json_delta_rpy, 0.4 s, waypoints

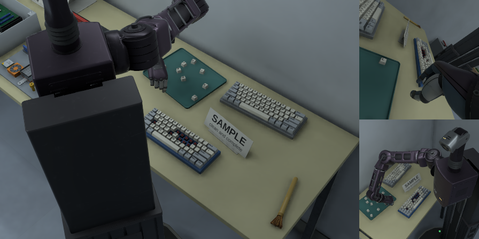R 348 -284 71, 0 1 -100, -100 4 0, 11, tips 13 22 104, 13 56 106, 5 37 62, -8 34 55, -18 32 49. Base. Camera -781 -10 1260, 62 -18 -76, -31 -95 -2

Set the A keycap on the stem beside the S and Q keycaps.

{"arm": {"position": {"x": 78.9, "y": -23.4, "z": -11.9}, "rotation": {"roll": -0.4, "pitch": -0.2, "yaw": 31.9}, "thumb": {"thumb_x": -0.1, "thumb_y": 0.1, "thumb_z": 0.0}, "index": {"index_x": -0.1, "index_y": -0.3, "index_z": 0.0}, "middle": {"middle_x": -0.1, "middle_y": -0.4, "middle_z": -0.4}, "ring": {"ring_x": 0.1, "ring_y": 0.0, "ring_z": -0.5}, "little": {"little_x": 0.3, "little_y": 0.0, "little_z": -0.1}}, "base": {"forward": -0.1, "left": 0.0, "turn_left": 0.0}}
